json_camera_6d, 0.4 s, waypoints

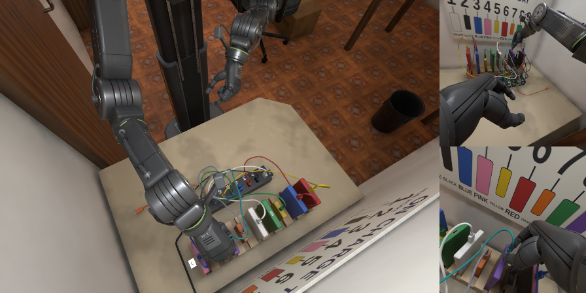R 21 205 524, 27 29 92, 46 80 -38, 2, tips 15 29 104, 13 48 105, 6 38 53, -8 36 47, -19 35 42. L -23 -144 681, -71 51 48, -42 -86 29, 19, tips 12 -17 105, 13 -61 105, 6 -37 62, -8 -34 56, -18 -32 50. Base. Camera 759, 1 -43 -90
{"right": {"position": [0.021, 0.205, 0.524], "rotation": [0.847, -0.524, -0.087, 0.457, 0.802, -0.385], "gripper": 0.002, "thumb": [0.015, 0.029, 0.104], "index": [0.013, 0.048, 0.105], "middle": [0.006, 0.038, 0.053], "ring": [-0.008, 0.036, 0.047], "little": [-0.019, 0.035, 0.042]}, "left": {"position": [-0.023, -0.144, 0.681], "rotation": [-0.564, -0.007, -0.826, -0.416, -0.861, 0.292], "gripper": 0.019, "thumb": [0.012, -0.017, 0.105], "index": [0.013, -0.061, 0.105], "middle": [0.006, -0.037, 0.062], "ring": [-0.008, -0.034, 0.056], "little": [-0.018, -0.032, 0.050]}, "base": [0.000, 0.000, 0.000]}

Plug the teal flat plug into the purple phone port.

{"right": {"position": [0.022, 0.204, 0.523], "rotation": [0.847, -0.524, -0.087, 0.457, 0.802, -0.385], "gripper": 0.000, "thumb": [0.016, 0.042, 0.099], "index": [0.015, 0.035, 0.100], "middle": [0.006, 0.038, 0.053], "ring": [-0.008, 0.036, 0.047], "little": [-0.018, 0.035, 0.042]}, "left": {"position": [-0.023, -0.144, 0.681], "rotation": [-0.564, -0.007, -0.826, -0.416, -0.862, 0.291], "gripper": 0.019, "thumb": [0.012, -0.018, 0.105], "index": [0.013, -0.060, 0.105], "middle": [0.006, -0.037, 0.062], "ring": [-0.008, -0.034, 0.056], "little": [-0.017, -0.033, 0.049]}, "base": [0.000, 0.000, 0.000]}
